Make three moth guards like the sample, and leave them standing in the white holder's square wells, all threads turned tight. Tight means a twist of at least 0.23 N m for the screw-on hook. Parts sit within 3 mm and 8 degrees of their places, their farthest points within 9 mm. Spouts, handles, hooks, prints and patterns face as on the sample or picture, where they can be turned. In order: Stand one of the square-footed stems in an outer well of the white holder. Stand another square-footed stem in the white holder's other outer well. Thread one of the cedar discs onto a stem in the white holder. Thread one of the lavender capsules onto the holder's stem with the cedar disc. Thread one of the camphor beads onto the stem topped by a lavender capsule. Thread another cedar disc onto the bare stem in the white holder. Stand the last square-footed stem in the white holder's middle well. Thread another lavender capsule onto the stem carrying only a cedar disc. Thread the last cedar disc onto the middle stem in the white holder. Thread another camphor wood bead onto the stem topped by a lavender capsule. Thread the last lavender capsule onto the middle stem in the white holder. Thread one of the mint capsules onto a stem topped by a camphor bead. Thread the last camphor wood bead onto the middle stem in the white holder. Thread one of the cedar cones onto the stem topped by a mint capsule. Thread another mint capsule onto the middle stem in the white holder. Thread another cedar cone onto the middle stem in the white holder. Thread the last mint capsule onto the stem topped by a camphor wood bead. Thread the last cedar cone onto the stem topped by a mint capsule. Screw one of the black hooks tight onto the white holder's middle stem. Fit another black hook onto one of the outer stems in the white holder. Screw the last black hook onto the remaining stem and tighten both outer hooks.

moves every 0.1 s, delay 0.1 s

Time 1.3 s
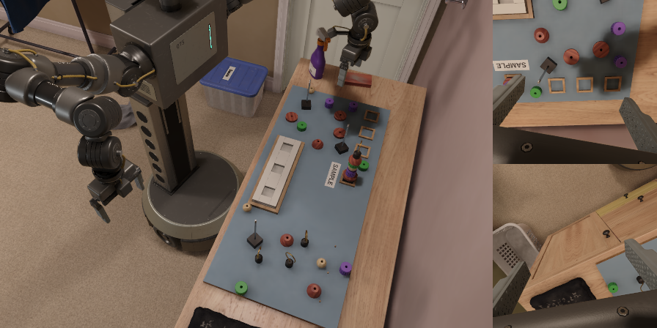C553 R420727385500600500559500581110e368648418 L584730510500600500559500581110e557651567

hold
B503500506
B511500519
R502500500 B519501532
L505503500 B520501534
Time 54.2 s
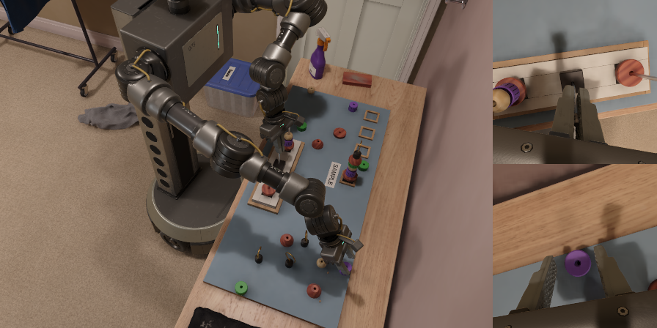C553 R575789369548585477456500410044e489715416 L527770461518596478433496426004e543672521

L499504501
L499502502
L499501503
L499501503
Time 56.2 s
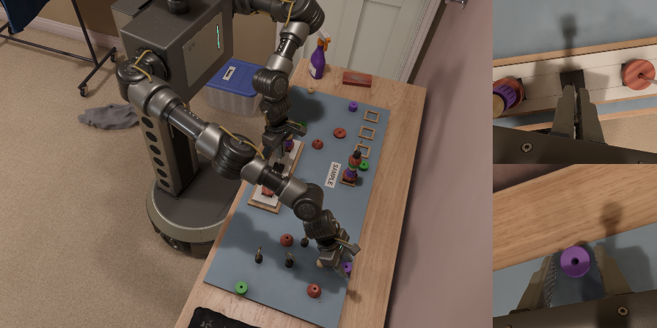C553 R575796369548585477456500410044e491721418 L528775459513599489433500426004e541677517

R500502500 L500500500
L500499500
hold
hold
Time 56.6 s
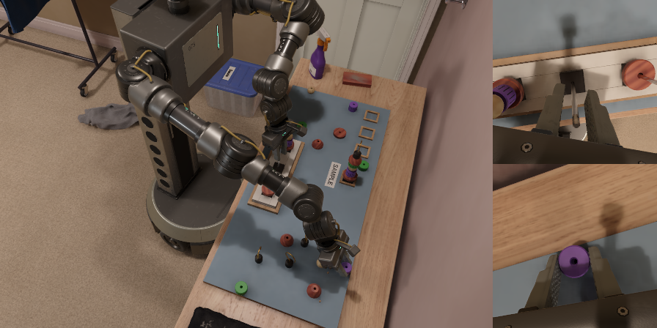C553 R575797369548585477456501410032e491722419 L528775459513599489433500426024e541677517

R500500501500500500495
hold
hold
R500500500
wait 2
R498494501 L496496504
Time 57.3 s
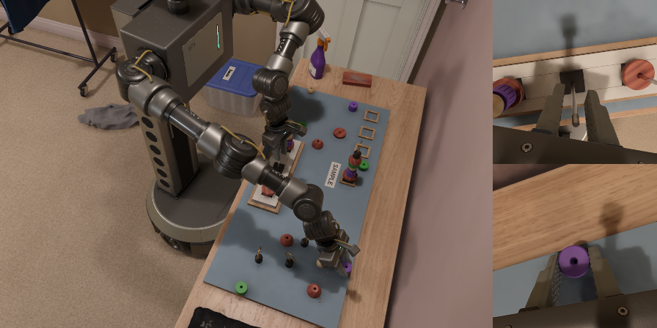C553 R575797369548585477456501410032e491722419 L528775459513599489433500426024e541677517

R496487504 L493492508
R490479510 L494487514
R483473517500499500500 L495483518
R477469523500497500500 L505484522
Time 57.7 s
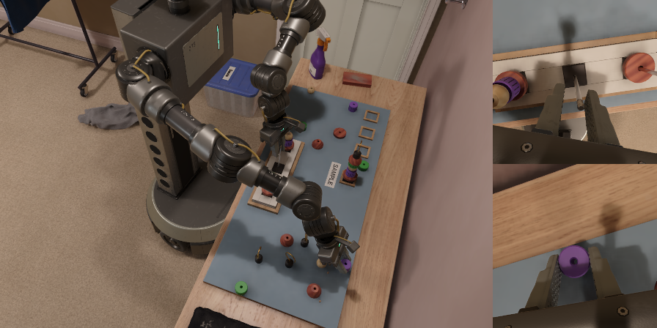C553 R573792371548585477456500410032e485716411 L526772462513599489433500426024e541674519

R472469529501493500500e459477466 L521489526e518486524
R468470534501490501500 L537495528500499499500
R466472537501488501500 L545501527499499498500
R466474537501487501500 L547506525498499497534
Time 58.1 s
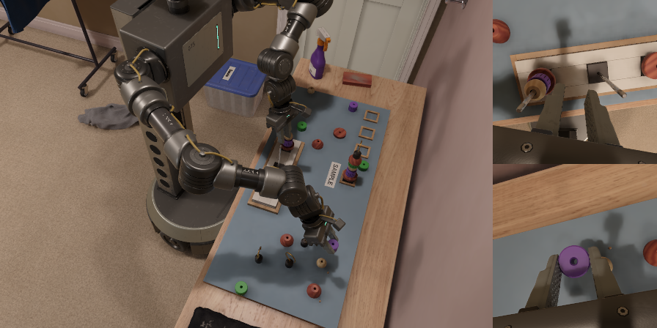C553 R560778384550584482466500406032e464703394 L536767474514598488434500425024e552668532

R464475538501485500500 L548508524496498496500
R464477538501485501500 L546509523496498496500
R464478539501484501500 L546511522496498495500
R464478539501484501500 L547512522496497494500e519508529
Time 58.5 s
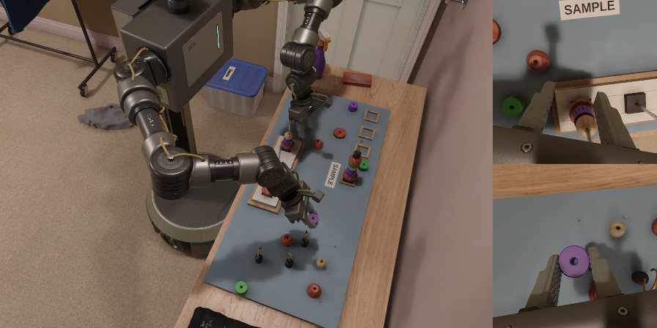C553 R546767399553584492485500401032e449697388 L556770484519597484435500424058e562671545

R463479540501484501500 L547514523496497494500e518509530
R462480540500485501500 L545515524496498494500e518512531
R462482540501486501500e477486496 L544516524495498495500e521521535
R463485539501487501500 L541518525496497495500e521527536
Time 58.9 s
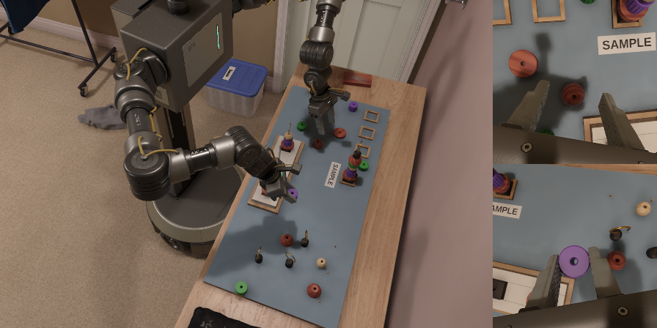C553 R532759414554584502505499400032e440694386 L573776492527594479438501422058e568675555

R464487538501488501500 L536520525497498496500e517525533
R467491534501491501500 L527521522497499496500e512523526
R473495527501494501500 L515519517498499497500e510524522
R481499519 L505516511e507522514
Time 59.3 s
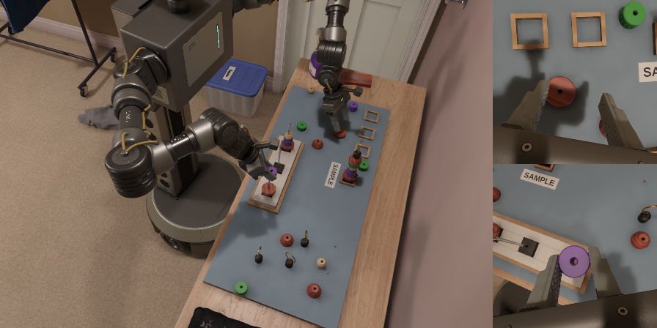C553 R516753431552584512522500402032e431689385 L589785503534591475440500420058e577688571

R490500511500498501500 L501511504
R495501506 L500507501
hold
hold
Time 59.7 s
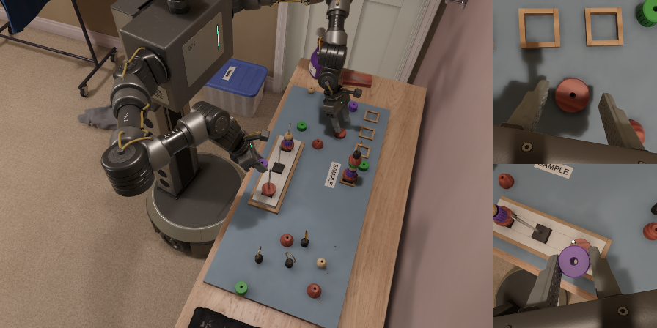C553 R512753435551585513524500403032e431688385 L589789505534591475441500420058e577691572

L499499500
hold
hold
R505501501
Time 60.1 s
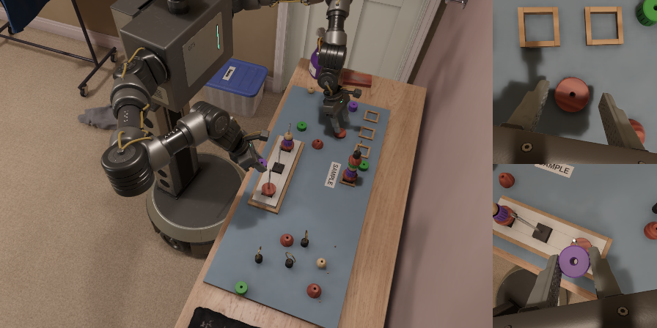C553 R511753435551585513524500403032e431688385 L589789505534591475441500420058e577691572

R510501503
R514502504
R516503504
R512504503 L500503500
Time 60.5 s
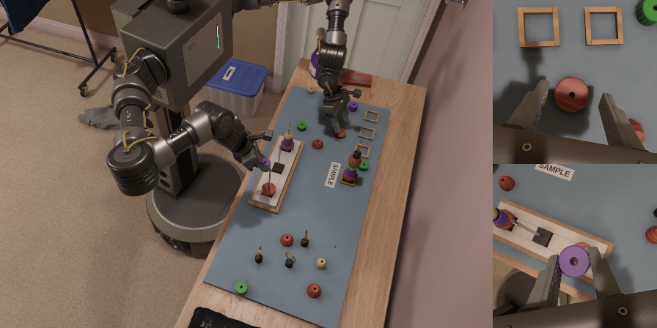C553 R516754436551585513524500403032e437688386 L589789505534591475441500420058e577691572

R507504502 L500505500
R503504501 L500506500
R501504500 L500506500
R500505500 L499508500
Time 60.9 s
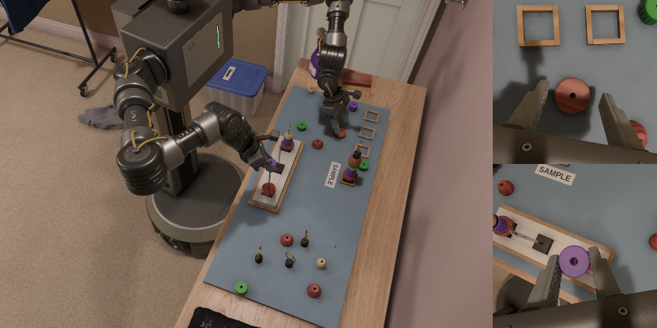C553 R519756437551585513524500403032e439689386 L589791505534591475441500420058e578693572

R500507500 L499510501
R500511500 L500510501
R499516500 L501510500
R499526500 L500508500
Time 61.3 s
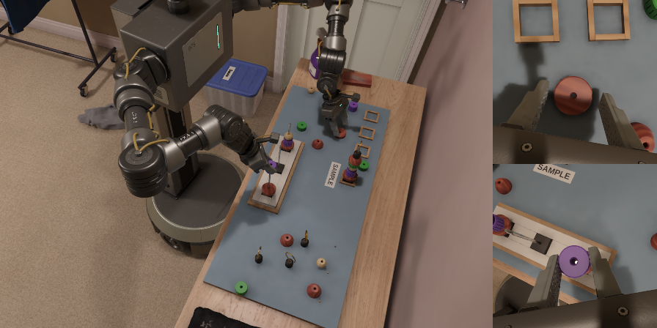C553 R519759437551585513524500403032e440691386 L589795505534591475441500420058e578696571

R500536500 L499506500
R500540500e501526498 L500505500
R499540500e502526498 L500505500
R500534501e501524499 L500504500
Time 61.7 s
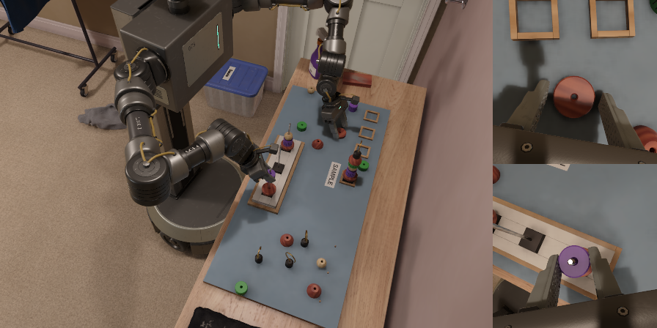C553 R519774437551585513524500403032e441703385 L589798505534591475441500420058e578698571

R500526501e500519499
R500515500e500510500
R499507500500500499514 L500501501500500500483
hold
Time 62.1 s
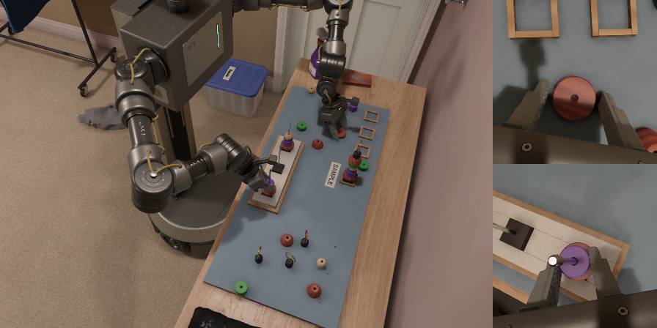C553 R519784437551585513524500403032e441709385 L589799505534591475441500420058e578699571

R499499500 L500501500
hold
R500499500
hold
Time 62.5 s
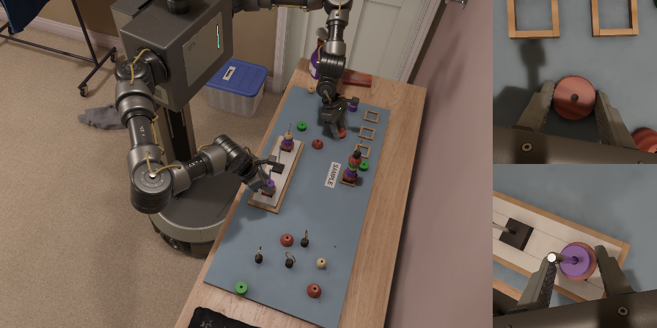C553 R519784437552585513524500403046e440709385 L589799505534591475441500420047e578699571

L500501500500500500492
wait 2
R495496498 L498495497
R491490493 L495487492
R490482481 L487477481
R495477469500501501500 L479470472
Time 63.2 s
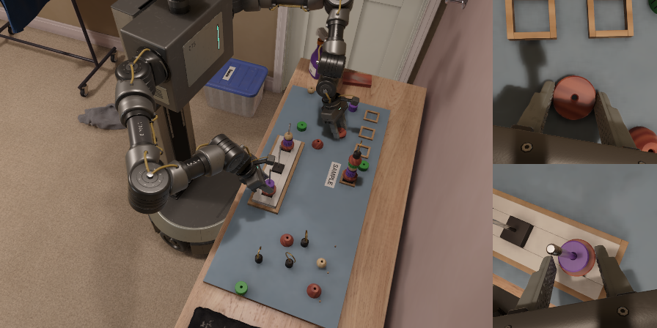C553 R516781435552585513524500403046e435706384 L588796503534591475441500419047e577696568

R507479459500502502500 L471466467
R520484455500503502500 L467466467e483473462
R530490456500503502500 L465469469e481473463
R536493457499504502496 L463469471e479474465
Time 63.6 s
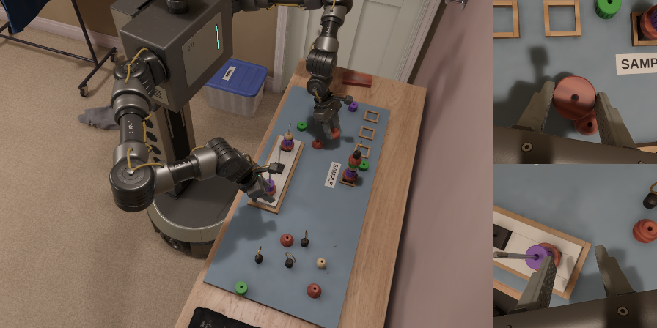C553 R521773418550586512521501402046e433702383 L575782490534591475441500420047e571685553

R538497458499504503500 L460469473
R537500460499504503500 L459470475
R538503460499505503500e537495511 L456471476
R538507461499505503500 L455473477
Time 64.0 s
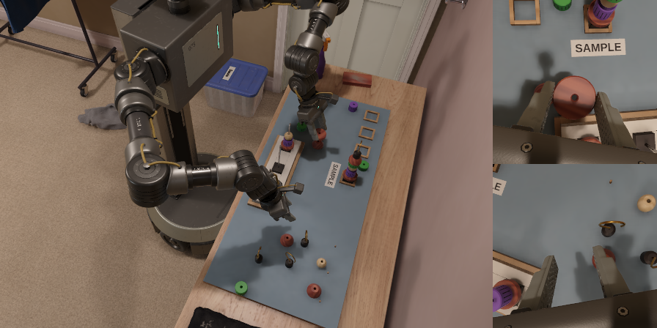C553 R535772402547588509517501401042e442701385 L561770480534591475441500420047e563678543

R538510461499504503500 L453475479
R537514460498504502500 L452477480e462474470
R531520462498504502500 L452482482e458472472
R524526466499504502500 L453486484e461479475
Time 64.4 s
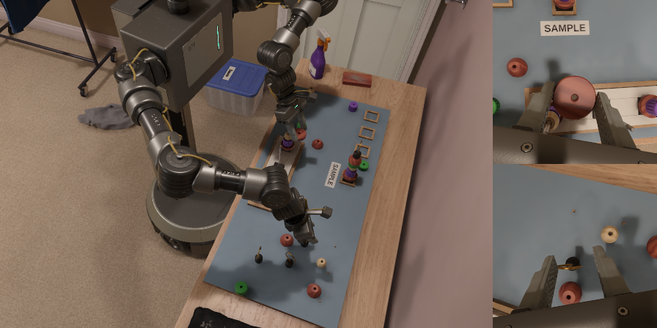C553 R552777383544590505510501401042e465702395 L539759469535590475441500419047e545665527

R515527476 L459491487
R507524486 L469495491
R502518493 L481498495
R501511497 L489500498
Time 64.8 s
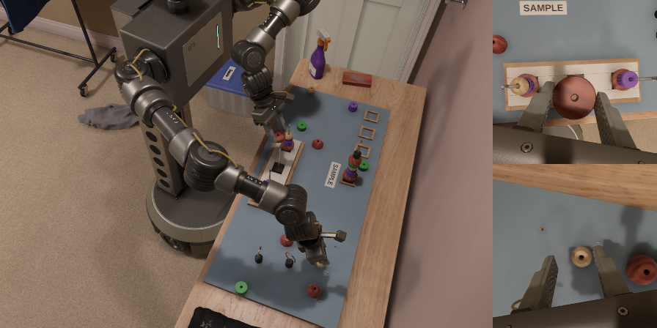C553 R557786375542591504507501400042e474708401 L524756465534591475441501419047e536663521

R500506500 L495500500
hold
hold
hold
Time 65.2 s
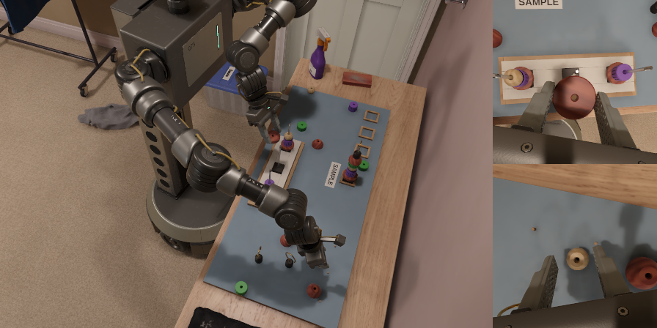C553 R557789374542590504507501400042e475710401 L521755464534591475441500420047e534663519

L505501497
L509501494
R500499500 L513502491
R500500500 L514503490
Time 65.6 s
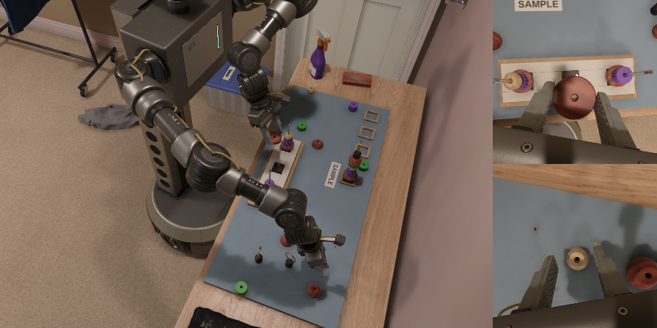C553 R557789374542590504507501400042e474710401 L523756463534591475441500420047e535664519

R500502500 L510504493
R500504500 L506504496
R500505501 L503504498
R500506501 L501504499
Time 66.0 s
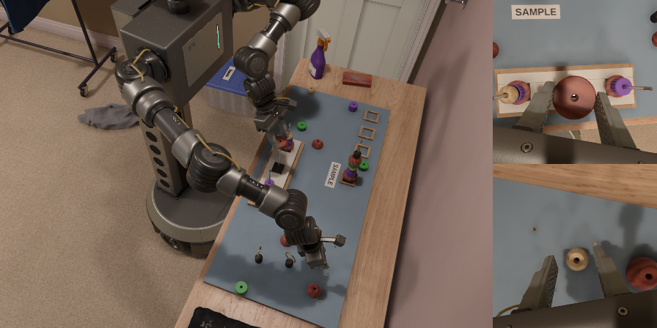C553 R557790374542590504507501400042e475711402 L527758460534591475441500420047e536666519

R500508501 L500505500
R500509500 L500507501
R500510500 L500511501
R500509501 L499516500
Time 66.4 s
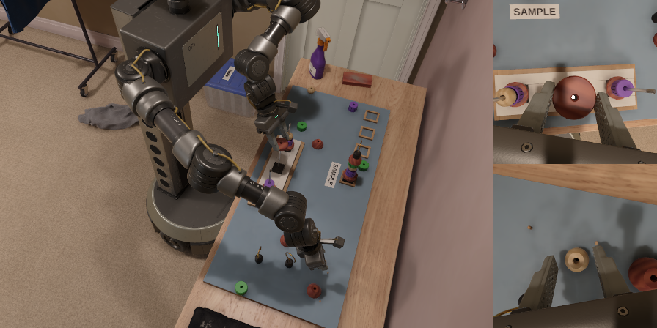C553 R557793374542591504507501400042e475713402 L528760460534591475441500420047e536667518

R500508501 L499528500
R500506500 L500540500
R500505500 L500547500e501531488
R500504500 L500546500e504537490
